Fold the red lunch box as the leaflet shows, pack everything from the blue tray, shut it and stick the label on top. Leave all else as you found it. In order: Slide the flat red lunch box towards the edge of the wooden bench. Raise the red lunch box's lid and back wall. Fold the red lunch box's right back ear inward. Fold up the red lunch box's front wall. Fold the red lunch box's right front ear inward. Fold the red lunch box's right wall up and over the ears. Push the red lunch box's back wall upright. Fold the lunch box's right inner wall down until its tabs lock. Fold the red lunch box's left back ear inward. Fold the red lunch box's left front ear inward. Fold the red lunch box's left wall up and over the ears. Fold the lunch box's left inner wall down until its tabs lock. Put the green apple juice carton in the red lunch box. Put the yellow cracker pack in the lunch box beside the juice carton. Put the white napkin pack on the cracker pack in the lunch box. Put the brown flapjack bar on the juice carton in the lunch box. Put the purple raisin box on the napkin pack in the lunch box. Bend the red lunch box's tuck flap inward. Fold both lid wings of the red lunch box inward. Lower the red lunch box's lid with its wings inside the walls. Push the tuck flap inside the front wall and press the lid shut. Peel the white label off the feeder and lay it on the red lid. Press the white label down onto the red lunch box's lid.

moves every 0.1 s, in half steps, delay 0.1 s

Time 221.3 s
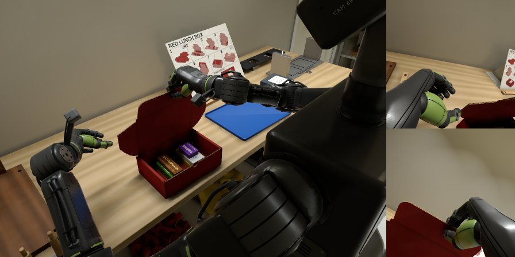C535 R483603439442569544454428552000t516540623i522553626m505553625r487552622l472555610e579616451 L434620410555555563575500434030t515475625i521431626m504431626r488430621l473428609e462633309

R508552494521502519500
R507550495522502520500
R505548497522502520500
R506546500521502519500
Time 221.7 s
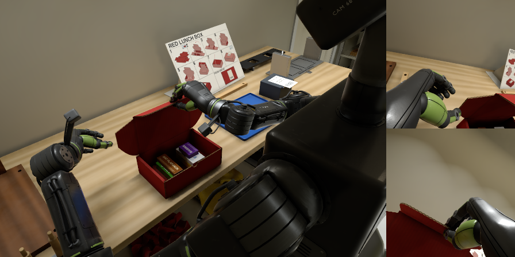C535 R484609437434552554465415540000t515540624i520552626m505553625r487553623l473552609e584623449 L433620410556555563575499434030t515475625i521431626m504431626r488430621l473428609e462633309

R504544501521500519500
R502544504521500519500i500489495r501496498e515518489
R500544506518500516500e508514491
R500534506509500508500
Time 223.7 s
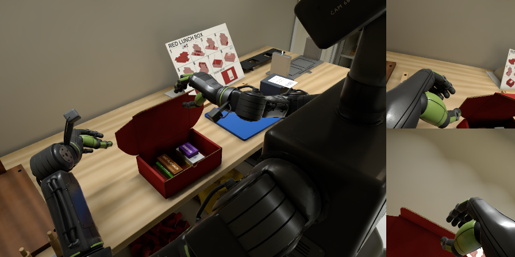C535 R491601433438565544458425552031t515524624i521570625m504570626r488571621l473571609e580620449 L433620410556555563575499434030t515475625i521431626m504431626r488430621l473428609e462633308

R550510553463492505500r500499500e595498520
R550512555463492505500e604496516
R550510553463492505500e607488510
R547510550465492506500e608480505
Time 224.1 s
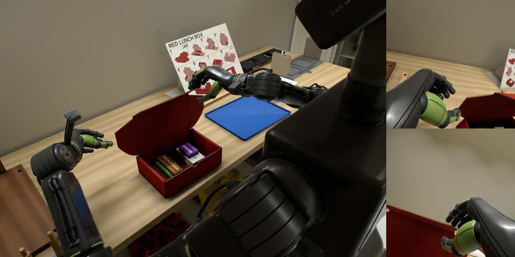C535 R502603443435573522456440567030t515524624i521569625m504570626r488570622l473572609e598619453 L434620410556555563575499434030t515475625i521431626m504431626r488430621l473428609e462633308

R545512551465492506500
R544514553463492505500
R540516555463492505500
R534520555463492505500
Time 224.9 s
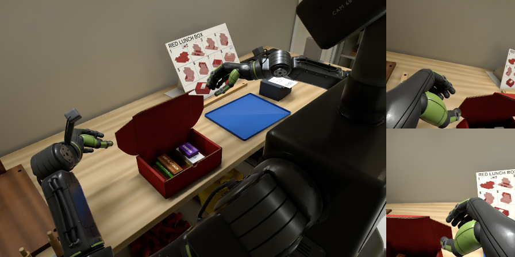C535 R516614468430565471449483585030t515524624i521569625m504570626r488570622l473572609e636606451 L434620410555555563575500434030t515475625i521431626m504431626r488430621l473428609e462633308

R501542568465494506500
R501538562466494505500
R501522538479496503500
hold
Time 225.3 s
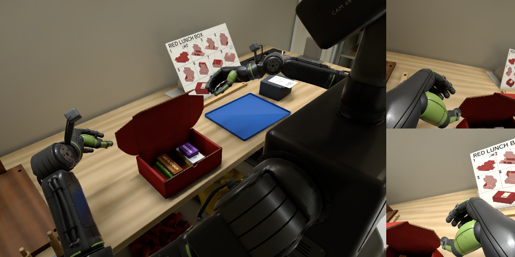C535 R516622480430555454446501584030t515524624i521569625m504570626r488570622l473572609e633608452 L434620410555555563575499434030t515475625i521431626m504431626r488430621l473428609e462633308

hold
R501498496
R498500493t500503500i500497501m500497500r500497500l500497500 L504500501t500499500i500501500m500501500r500503500l500503500
R489510474501502501500t500507499i499498500m500497499 L521508516501502501500t500493499i500504499m500503499
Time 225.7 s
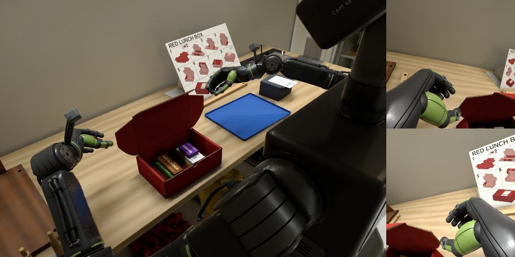C535 R516622480430555455446500584030t515524624i521569625m504570626r488570622l472572609e633608452 L434620410555555563575500434030t515475625i521431626m504431626r488430621l473428609e462633308

R476518455t500502500i500498500 L537516528t500499500i500501500m500501500
R472518456m500499500 L537516528501502501500t500493498i500504499m500503499
R473512470 L530514524t500501500i500501500m500501500
R472510477 L525512520
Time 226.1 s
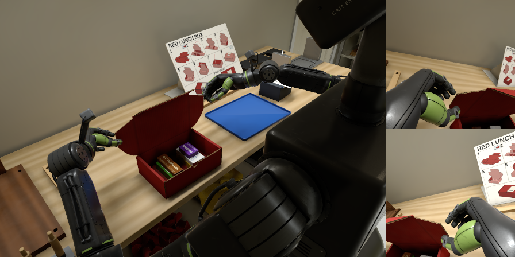C535 R510626472429555456447500585025t515527624i521567625m504567625r488567622l473569609e631611451 L441624416556555562574501433021t515470623i521434625m504434625r488433621l473431609e465636311

R475510480 L524510516
R485506487 L516504509
R495500493501502501500 L506500503
hold
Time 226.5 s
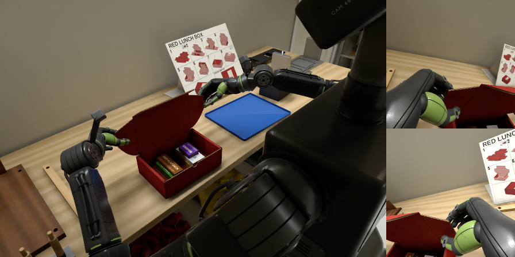C535 R507628469429554456447499585025t515527624i521567625m504567626r488567622l473569609e628614451 L444626419556555562574501433024t515472624i521434625m504434625r488433621l473431609e466638313

R501498499500500500500
hold
hold
hold
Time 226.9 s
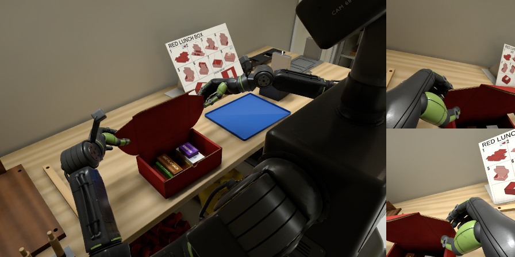C535 R507628469429554456447499585025t515527624i521567625m504567626r488567622l473569609e628614451 L444626419556555562574501433024t515472624i521434625m504434625r488433621l473431609e466638313

hold
R500496497 L501498496
L500498494
hold
R500498497
hold
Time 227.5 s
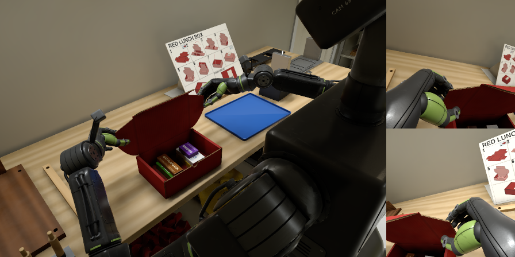C535 R506628469429554456447499585025t515527624i521567625m504567626r488567622l473569609e627614451 L444626419556555562574501433024t515472624i521434625m504434625r488433621l473431609e466638312

hold
Rt500505500i500495500m500494500r500495500l500495500 Lt500496500i500504500m500505500r500504500l500505500
hold
Rt500505500i500495500m500494500r500495500l500495500 Lt500496500i500504500m500505500r500505500l500505500
Rt500505500i500495500m500494500r500495500l500495500 Lt500497500i500504500m500505500r500505500l500505500
Rt500504500i500495500m500494500r500495500l500495500 Lt500497500i500504500m500505500r500505500l499505500
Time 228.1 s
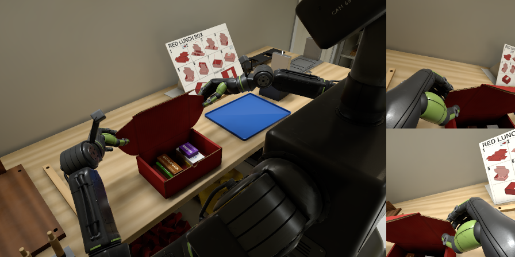C535 R506628469429554456447499585014t515532624i521561625m504560626r488562622l473563609e627614451 L444626419556555562574501433015t515468624i521438625m504439625r488438621l473437609e466638312

Rt500504500i500494500m500494500r500495500l500495500 Lt500497500i500504500m500506500r500505500l500505500
Rt500505500i500494500m500494500r500495500l500495500 Lt500496500i500504500m500506499r500505500l500505500
Rt500505500i500494500m500494499r500495500l500495500 Li500504500m500506499r500505500l500505500
Rt500505500i500495500m500498499r500495500l500495500 Lt499496500i500504500m500503500r500505500l500505500
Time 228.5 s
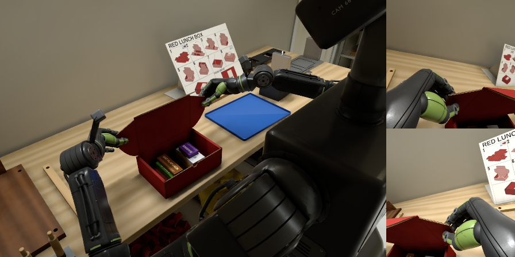C535 R506628469429554456447499585002t515537625i521555626m504554626r487555622l472557609e627614451 L444626419556555562574501433006t516464624i521443625m504445625r488444622l473443609e466638312

Rt500506497i499497498m500497498r500493500l500493500 Lt499496500i500505500m501500500r500505500
Rt502517493i499492496m501494497 Lt500501500i500505500r500500499
Rt503526487i499487493m501491495r501496498 L501498499t501490496i499504498m501504498r500503499l500503500
Rt503527487i499487494r501496498 Lt502480492i499508496m500507497r500504498
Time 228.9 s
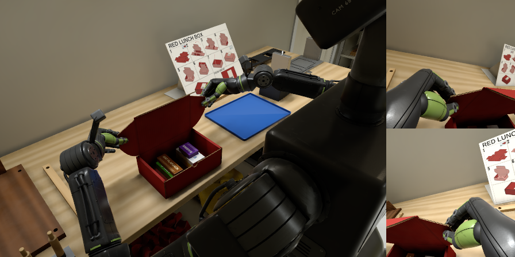C535 R506628469429554456447499585000t515539624i521552625m504553626r487550622l472550609e627614451 L444626419556555562574501433002t515464625i521448626m504446625r487446622l473447609e466638312

Ri498487494m500491496 Lt503473487i499511493m500508496
Rr500497499 Lt503475488r501505498
Ri498486494m501491496 Lt503475489i499512495m501508497l500501500
Rr501497499 Lm501508496
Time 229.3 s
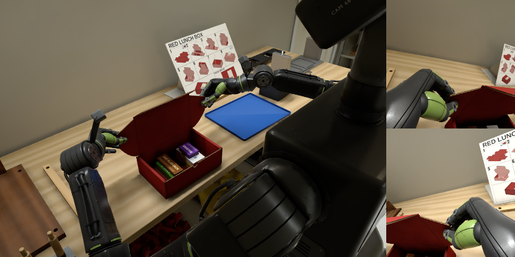C535 R506628469429554456447499585000t515540624i520552625m503552626r487549622l473549609e627614451 L444626419556555562574501433000t515460623i521448624m504447625r487447622l473449609e466638312

hold
Lt502476489i498513494m500509496
hold
R503498494500506500500 L504498496500492500500
R504500490500518500500 L510498492500480500500
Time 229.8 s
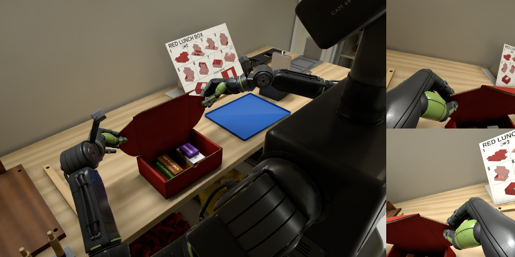C535 R506628469429554456447499585000t516540624i520552625m504552626r488549622l473549609e627614451 L444626419556555562574501433000t515460623i520448625m504448625r487447622l473450609e466638312

R503500484497528500500 L515498489501470499500
R502500483497534500500 L518500489501466499500
R500502479499536501500e482546478 L521500492500464500500
R497502473499536501500 L525500496499464499500
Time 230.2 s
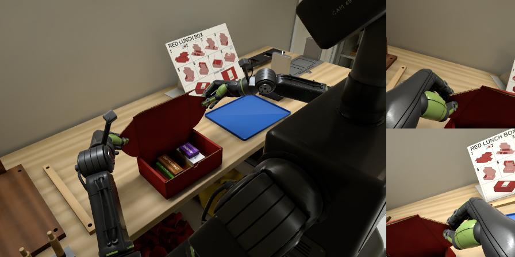C535 R507627468421555473467499594000t516540624i520552625m504552626r488549622l473549609e627622447 L446626417540554574587502451000t515460623i520448625m504448625r487447622l473450609e473644310

R494502468497536500500 L531500495500464497500
R492502464497538500500 L535500497500462497500
R492504458499536501500 L538500497500464497500
R492504455499534501500 L541500496500466497500m501509495r500502499
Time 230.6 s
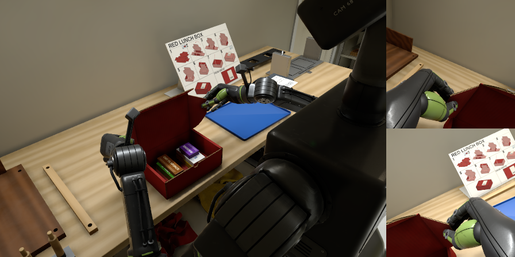C535 R507627464417555494492499600000t516540624i520552625m504552626r488549621l473549609e620630443 L450626416521555581597501474000t515460623i520447625m504448625r488449621l473450609e482649314

R489504455496532502500 L543500501500468497500e556520537
R484504458496528502500 L544498505499474499500t502476489r500500501e534508531
R484502467497518500500t501525488i500484493 L536496508500482500500r500501500e515502522
R489502479 L522496506
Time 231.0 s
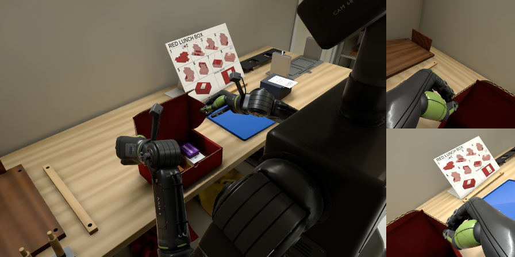C535 R506627456417554515518500598000t517540624i520554626m504551625r488546621l473549609e604641435 L458626416499555584600501500000t516461624i520446625m505448625r488450621l473450609e493654321

R494500489500500500500t499525488i498485493m500493496r500499499 Lt500476489i500515493r500502499
Rt495527488i493487494m500496498
hold
R495498490t497521491i496487495m501496498 L510498507t499481492i501513495m500507497
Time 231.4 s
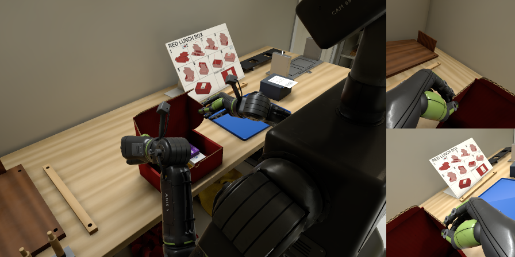C535 R506627455418554518521500598000t519539624i524554626m504550625r488545620l473549609e603642434 L459626416497555584600501503000t516461624i519446625m505448625r488452620l473450609e493654321

R493504483500498500500t500507497i500494498m500497498 L519500506501502499500t500493498i501505499m500503499e493498499
R490508472t502498500i503499500m500499499r500501500l500501500 L530504505501500499500t500501500i500499500m500499500r500499500l500499500e487496494
R484508467499498499500t502496500i502501499m500501499r500503500l500503500 L536504511t500503500i499498500m500497500r500496500l500497500e483494498
R477506469t500496500i502504499m500504500r500506500l499505500 L535504518t500504499i499496499m500496499r500494500l500495500e489494509
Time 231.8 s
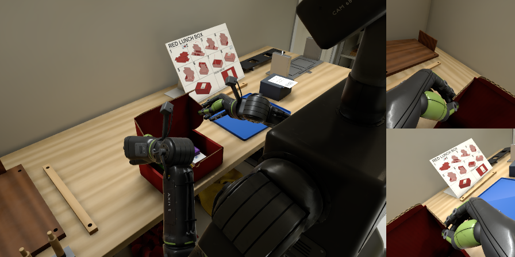C535 R505628452418554518522500598003t520536625i524557627m504551624r488546620l473550609e601643432 L462626416496554584600501505004t517463624i519443626m505446626r488452620l473450609e491653321

R479502478500494500500t497487499i501514499m500513500r500518502l499520501 L525504517499506499500t499514500i500487499m500487500r500482501l499480500
R489502488500490500500t495477499i499519498m500524501r499528502l499525501 L515504511499510499500t498522499i501482498m500479499r500479501l499476501
R510502507499484499500t495481499i495520497l500519500 L493502493500518500500t498519500i502480498m500486500r500483501
R532498524500478500500t497492500i495514497l501510499e575472530 L470498473500524500500t499508500i502485498m499489500r500488501l501489499
